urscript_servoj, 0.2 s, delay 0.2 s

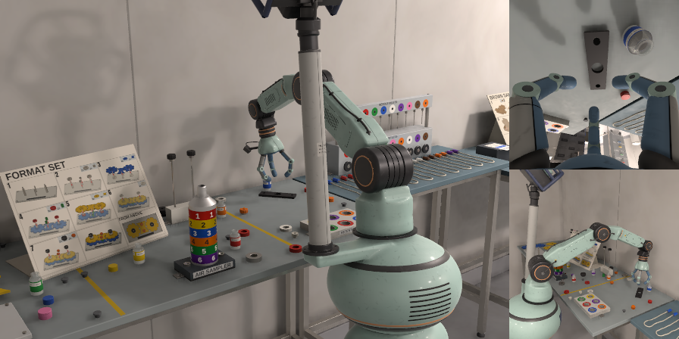R joints -7 49 57 -9 75 80, 598 37 926, -15 -16 -98, 35 -93 10, 59, tips 0 -37 139, 33 19 139, -33 18 139. Torso joints 269. Base. Camera -1315 816 1539, 90 -33 -27, -35 -94 -2
servoj([-0.1184, 0.8625, 0.9980, -0.1617, 1.3079, 1.4001])
rq_move(150)
set_thumb([0.000, -0.037, 0.139])
set_index([0.033, 0.019, 0.139])
set_middle([-0.033, 0.018, 0.139])
set_torso([0.269])
set_base([0.000, 0.000, 0.0000])

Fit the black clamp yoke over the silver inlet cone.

servoj([-0.1136, 0.8837, 0.9771, -0.1695, 1.2940, 1.3547])
rq_move(148)
set_thumb([0.000, -0.038, 0.139])
set_middle([-0.033, 0.019, 0.139])
set_base([0.000, 0.000, 0.0001])
